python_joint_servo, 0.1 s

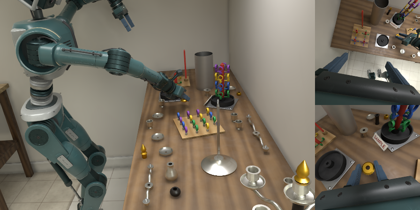R joints 82 26 -118 76 -137 17 59, 634 -77 852, 61 42 -67, 56 -83 -1, 37. L joints 145 63 -122 118 -76 76 36, 437 261 1174, 41 -10 -91, -25 -97 0, 110. Torso joints 426. Base. Camera 322 -1397 1439, 12 90 -41, 98 -17 -10
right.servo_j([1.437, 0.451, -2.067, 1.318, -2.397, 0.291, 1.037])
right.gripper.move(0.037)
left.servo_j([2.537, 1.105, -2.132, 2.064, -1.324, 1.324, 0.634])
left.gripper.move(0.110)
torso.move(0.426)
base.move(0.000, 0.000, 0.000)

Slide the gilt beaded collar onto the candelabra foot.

right.servo_j([1.547, 0.487, -2.113, 1.449, -2.321, 0.302, 0.994])
right.gripper.move(0.000)
left.servo_j([2.537, 1.106, -2.133, 2.066, -1.326, 1.323, 0.635])
